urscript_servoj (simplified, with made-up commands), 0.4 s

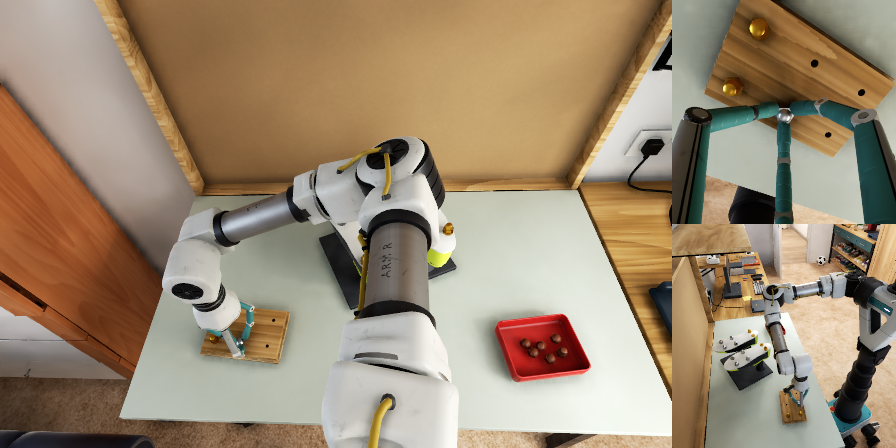R joints 86 25 -112 101 -101 68 9, 413 -9 32, 0 0 -100, -33 -94 0, 14, tips 0 -13 200, 12 7 200, -12 7 200. Torso joints 382. Camera 39 -208 852, 61 -6 -79, -19 -98 -7
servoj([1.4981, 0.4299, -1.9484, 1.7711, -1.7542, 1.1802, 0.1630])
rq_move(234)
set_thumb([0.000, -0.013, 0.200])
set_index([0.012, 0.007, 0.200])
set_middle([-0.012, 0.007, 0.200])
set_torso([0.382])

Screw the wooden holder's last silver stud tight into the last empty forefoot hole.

servoj([1.5066, 0.4332, -1.9434, 1.7782, -1.7461, 1.1868, 0.1626])
rq_move(255)
set_thumb([0.000, -0.006, 0.197])
set_index([0.002, 0.001, 0.196])
set_middle([-0.003, 0.001, 0.196])
